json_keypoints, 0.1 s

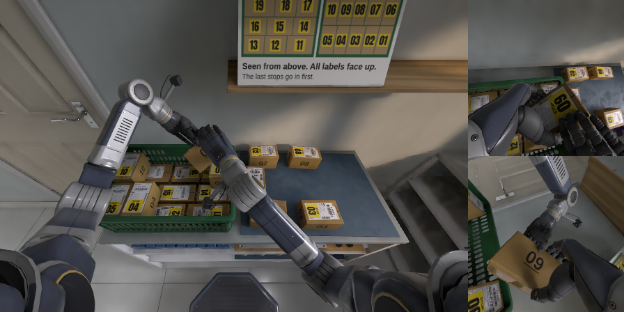R 509 67 330, 79 4 -61, 44 66 62, 81, tips 16 -1 124, 21 95 125, 4 95 125, -13 95 122, -28 91 109. L 544 120 313, -43 -66 -62, -79 -6 61, 85, tips 15 2 124, 21 -97 125, 4 -98 125, -13 -98 122, -27 -93 108. Base. Head 0 50. Camera 111 1 749, 64 0 -77, 0 -100 0
{"right": {"points": [413.9, 61.6, 403.0, 487.1, 33.7, 299.1, 531.0, 99.8, 361.0], "thumb": [16.0, -0.7, 124.1], "index": [20.6, 94.9, 125.3], "middle": [4.0, 95.1, 125.3], "ring": [-12.8, 95.1, 121.9], "little": [-27.5, 90.7, 108.7]}, "left": {"points": [594.9, 199.1, 386.7, 502.3, 116.7, 344.3, 585.3, 122.7, 280.8], "thumb": [15.4, 2.1, 124.4], "index": [20.9, -97.4, 125.5], "middle": [3.8, -97.8, 124.9], "ring": [-12.7, -98.2, 121.6], "little": [-27.4, -92.5, 108.0]}, "base": [0.0, 0.0, 0.000], "head": [0.000, 0.871]}

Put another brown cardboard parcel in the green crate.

{"right": {"points": [413.1, 61.6, 403.8, 485.6, 32.7, 298.8, 531.0, 101.0, 363.0], "thumb": [15.0, -2.7, 124.1], "index": [20.6, 97.9, 125.3], "middle": [4.0, 98.1, 125.3], "ring": [-12.8, 98.1, 121.9], "little": [-27.5, 93.6, 107.7]}, "left": {"points": [594.8, 199.3, 387.0, 508.4, 117.3, 340.0, 579.5, 122.6, 285.6], "thumb": [16.3, -26.1, 124.2], "index": [21.0, -82.7, 126.6], "middle": [3.9, -88.9, 124.9], "ring": [-11.8, -93.1, 122.2], "little": [-27.3, -94.0, 107.6]}, "base": [0.0, -0.2, 0.000]}
